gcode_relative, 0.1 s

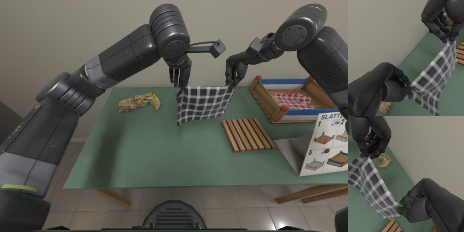R 482 -208 349, 0 0 -100, 88 47 0, 0, tips 18 33 125, 22 48 125, 5 48 126, -12 47 122, -28 49 109. L 464 -31 347, 0 0 -100, -96 26 0, 0, tips 17 -45 124, 21 -59 125, 3 -51 125, -13 -50 122, -27 -51 109. Base. Head 0 48. Camera 71 2 622, 67 0 -74, 0 -100 0

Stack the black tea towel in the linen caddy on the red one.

T1 G91 G1 X0.5 Y-0.4 Z-0.3 A0.0 B0.0 C0.0 S0.6
T2 G91 G1 X0.5 Y-0.4 Z-0.2
M100 (base) 3.1 -8.7 -0.1
